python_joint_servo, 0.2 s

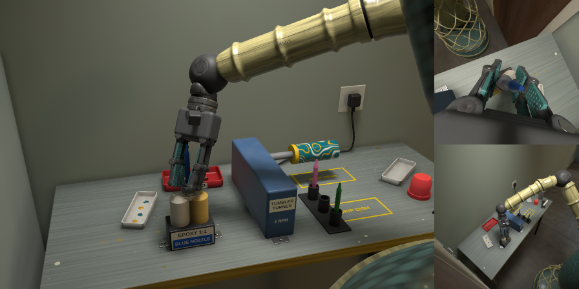R joints 132 23 46 95 162 67 84, 695 6 160, -33 39 -86, 75 66 0, 31. Torso joints 492. Camera -46 263 613, 83 -37 -43, -41 -91 -1
arm.servo_j([2.296, 0.403, 0.797, 1.661, 2.833, 1.162, 1.463])
arm.gripper.move(0.031)
torso.move(0.492)

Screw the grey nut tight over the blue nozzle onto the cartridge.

arm.servo_j([2.400, 0.431, 0.708, 1.800, 2.866, 0.852, 1.855])
arm.gripper.move(0.000)
